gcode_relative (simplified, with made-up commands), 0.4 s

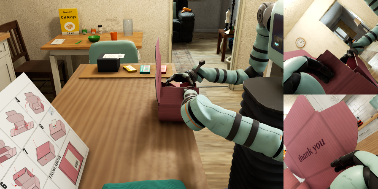R 436 -89 936, 6 100 -1, 99 -5 12, 81, tips 13 -10 102, 18 89 104, 4 89 105. L 438 169 957, 3 -59 -81, -3 80 -59, 55, tips 12 -6 104, 17 -73 105, 4 -73 105. Base. Camera 565 925 1363, 3 -90 -42, -100 -2 -2

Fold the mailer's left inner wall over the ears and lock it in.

T1 G91 G1 X0.3 Y-0.3 Z-0.2
T1 M100 (thumb) -0.2 0.4 -0.2
T1 M100 (middle) -1.0 0.3 -0.6
T2 G91 G1 X5.8 Y-18.3 Z7.0 A3.0 B0.0 C-1.3 S55.3
